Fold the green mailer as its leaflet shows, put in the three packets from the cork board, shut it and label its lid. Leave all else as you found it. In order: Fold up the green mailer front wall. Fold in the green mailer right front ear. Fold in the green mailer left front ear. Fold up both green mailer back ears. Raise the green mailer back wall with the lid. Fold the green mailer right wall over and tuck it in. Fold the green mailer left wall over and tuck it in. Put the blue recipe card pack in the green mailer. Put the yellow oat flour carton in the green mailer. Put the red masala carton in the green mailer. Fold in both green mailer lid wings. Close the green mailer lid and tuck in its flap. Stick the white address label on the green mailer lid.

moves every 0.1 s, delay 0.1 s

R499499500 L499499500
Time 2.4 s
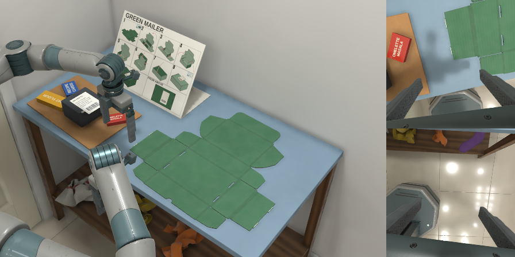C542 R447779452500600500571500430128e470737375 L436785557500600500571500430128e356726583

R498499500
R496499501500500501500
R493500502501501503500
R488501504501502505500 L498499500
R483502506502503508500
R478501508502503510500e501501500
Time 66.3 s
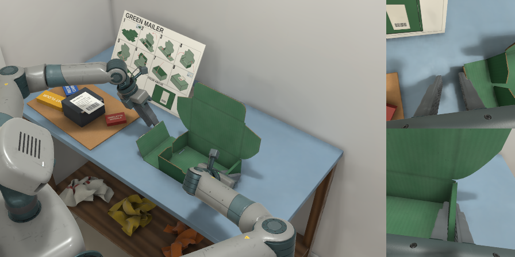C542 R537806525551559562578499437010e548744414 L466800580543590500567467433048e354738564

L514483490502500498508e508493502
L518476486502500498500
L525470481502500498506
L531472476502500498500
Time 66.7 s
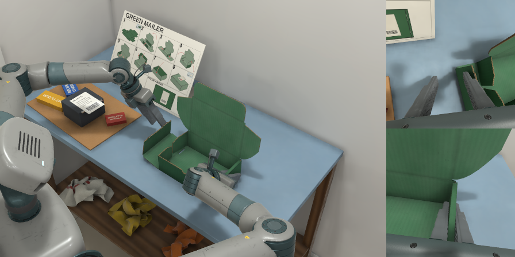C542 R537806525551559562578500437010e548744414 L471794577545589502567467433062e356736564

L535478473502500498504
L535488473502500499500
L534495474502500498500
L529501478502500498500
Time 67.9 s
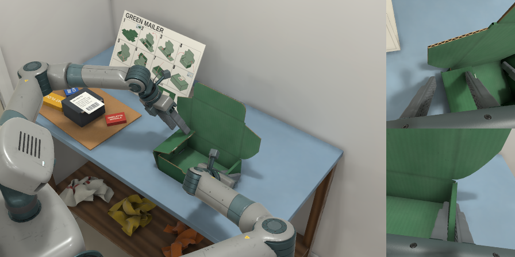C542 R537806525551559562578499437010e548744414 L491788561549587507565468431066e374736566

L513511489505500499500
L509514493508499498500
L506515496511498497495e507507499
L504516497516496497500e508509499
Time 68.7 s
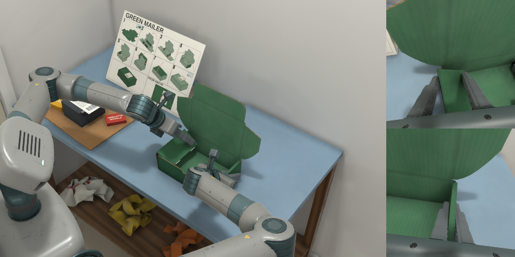C542 R537806525551559562578499437010e547743414 L495796558552579532569483430052e380741566

hold
hold
L501507501507498499500
L502513503513496498490
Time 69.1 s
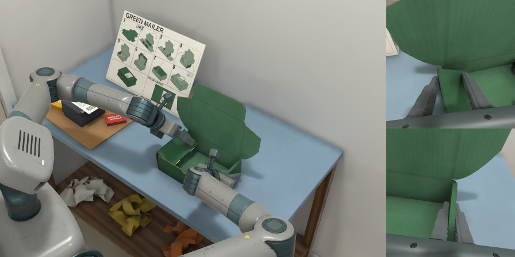C542 R537806525551559562578499437010e547743414 L495796558552579532569483430052e380741566

L500518504516493498500
L499518507516492499480
L497515507515492499500
L497512508514492499490
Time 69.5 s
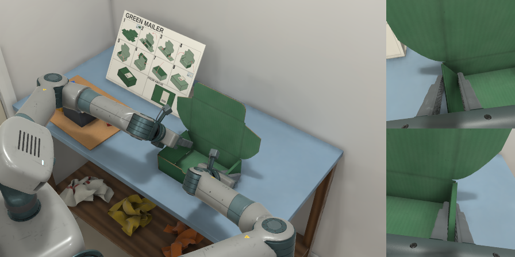C542 R537806525551559562578499437010e547743414 L495801559551570550574494433032e385746565

L495509509510494499500
L496506508506497499490
L496502508502498500490
L498500505501499500492
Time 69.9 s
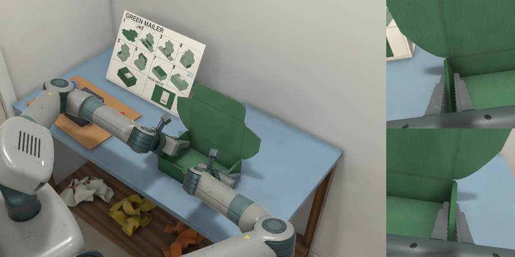C542 R537806525551559562578499437010e547743414 L493803561549563560577500437014e388751563

L499499505500499500493
L500499504501499500495
L500498504501499500495
hold
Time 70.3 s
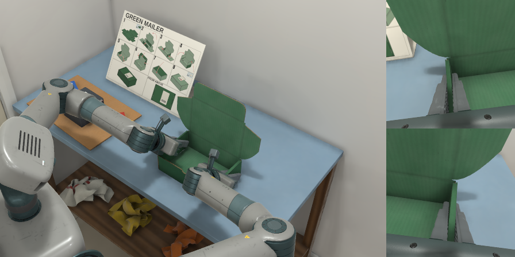C542 R537806525551559562578499437010e547743414 L493803561549563560578500437008e388751564

hold
hold
L500499503
hold
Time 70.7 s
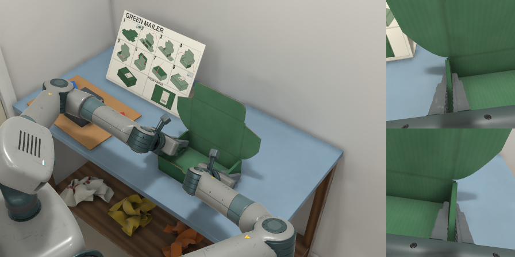C542 R537806525551559562578500437010e547743414 L493803561549563560577500437008e388751564

hold
L500502503502499498500
L501508503504499496500e500507499
L501515503507499494500
L501523503510499492500
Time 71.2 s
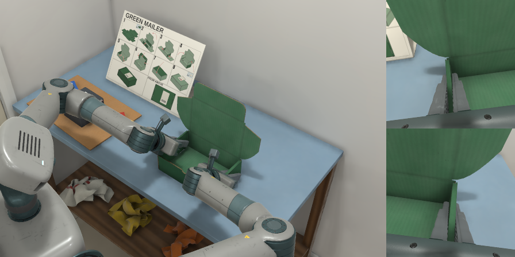C542 R537806525551559562578499437010e547743414 L493803561549563561578500437008e388751564

L500526503510499492509
hold
L500522502
hold
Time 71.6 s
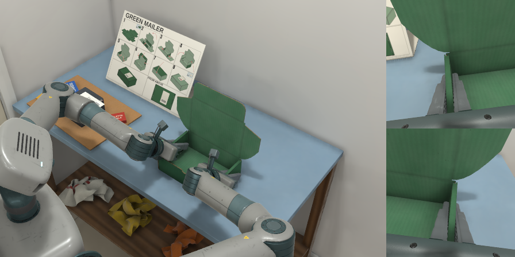C542 R537806525551559562578500437010e547744415 L493806561551558563578500437010e387754563

hold
hold
hold
R503501502504500497522 L502502504504500497522
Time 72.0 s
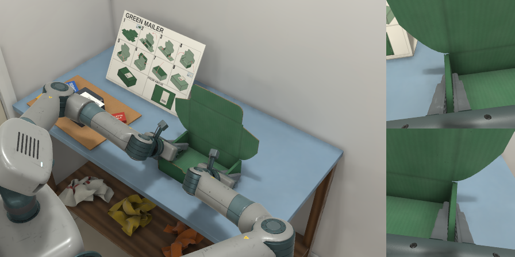C542 R537806525551559562578499437010e547744415 L493806561551558563578500437010e387754563

R502486501502500499500e502492498 L501488502501500499500
R497468495499500500500e504477497 L496470495499500501500
R489451486496500503500e505462496 L489452486496500504500
R481442477491500507500e505449495 L482443477491500508500e501477504
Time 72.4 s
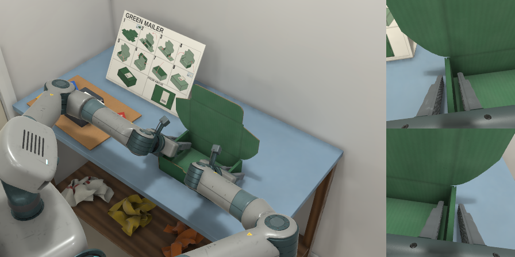C542 R537802524550562560578499437032e548740414 L493802561550562561578500437032e387752564

R482444473486500511500 L478445477486499512500e502456506
R497456463482500514500 L467461488480500517500
R514468451480500517500 L454474500475500521500
R526476440479500518500 L444485507471500523500
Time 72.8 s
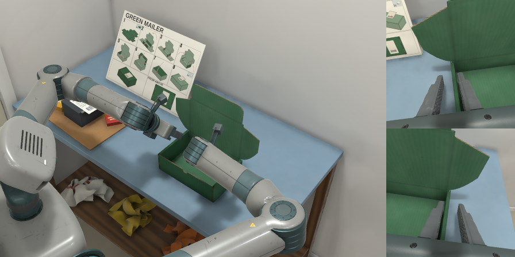C542 R534784514541577549578498437032e550723411 L484785555539578549578501437032e387738566

R530478436479500519500 L441488511471500523500
R530478435478500519500e510479458 L440489518475502519500
R529479436479500518500e507482464 L439491528481504515500
R525481444481500516500e504486474 L439494540489506509500
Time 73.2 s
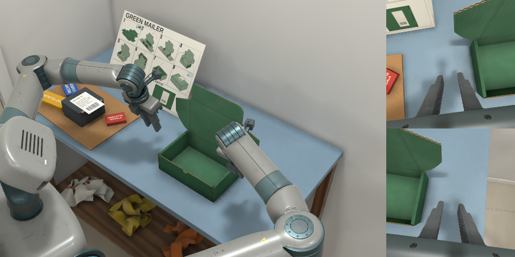C542 R544777493523593527578499437032e555714396 L464781561517596521577501436032e373730566

R520483454485500514500e503492481 L439497549495507505540
R512489470490500509500e501495491 L440498554498508502540
L440499556499509501540
L441500557500509501540
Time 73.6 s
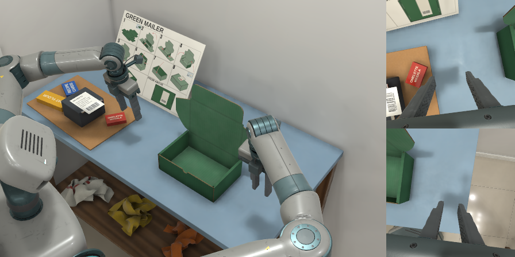C542 R551772479509599511578500437032e556709387 L440780580513598512570500429077e348729563

R500499498 L441500557500509501532
L441499557500509501500
L441498556500509501500
L441499556501509501500
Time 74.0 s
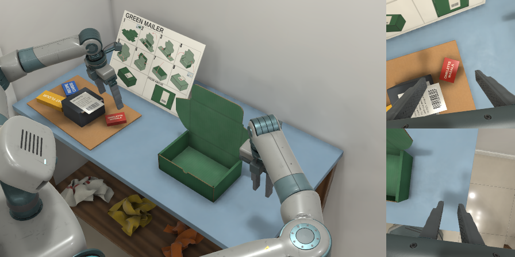C542 R551772478509599510578499437032e556709387 L420780600513599509562499421109e335729558

L441499557501509501500
Re500502502 L442499557501509501500e492496496
L442499557500509502500
L442498557501509502500
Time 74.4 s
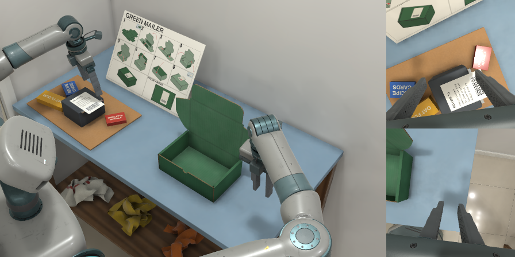C542 R551772478509599510578499437032e556709387 L400780620513599507553499415109e330728556

L442500556501509502500
L444510553501508501500
L450522548501507501500
L461533537
